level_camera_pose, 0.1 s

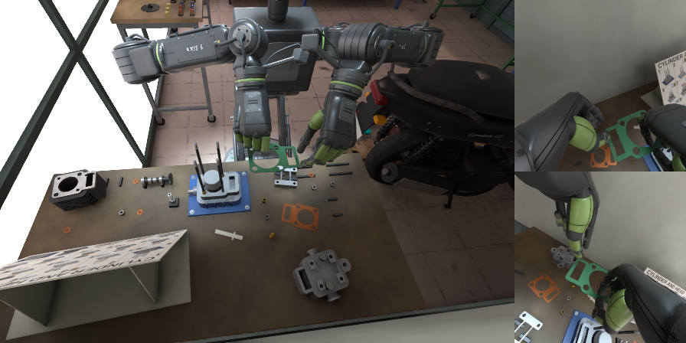R 25 433 352, 8 100 -6, 3 -6 -100, 0, tips 18 35 106, 20 54 108, 7 45 62, -10 43 56, -22 42 51. L 111 392 303, -41 91 -5, -11 1 99, 10, tips 15 -29 124, 15 -64 125, 6 -44 74, -10 -40 66, -21 -39 60. Base. Camera 1498, 3 83 55, 100 -3 0
R506608338508600494503494400000t500500500i500500500m500500500r500500500l500500500 L528598326459591495489501599010t500500500i500500500m500500500r500500500l500500500 B500500500

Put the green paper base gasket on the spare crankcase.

Rt501505498i501495497r500499500
